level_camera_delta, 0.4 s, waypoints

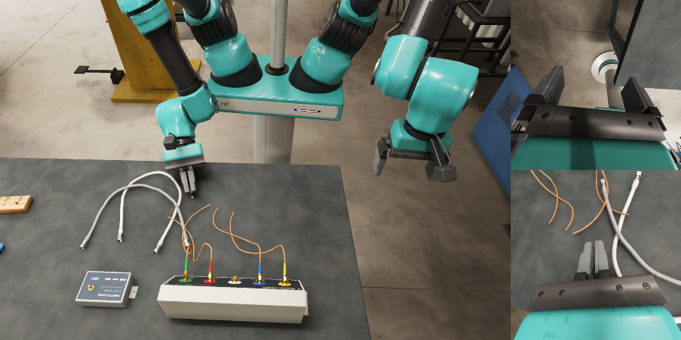R -168 610 498, 21 55 -81, -97 0 -25, 4. L 299 484 444, 0 100 0, -99 0 14, 94. Camera 633, -1 74 67, 100 1 0

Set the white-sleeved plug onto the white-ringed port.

R500498500500500499496
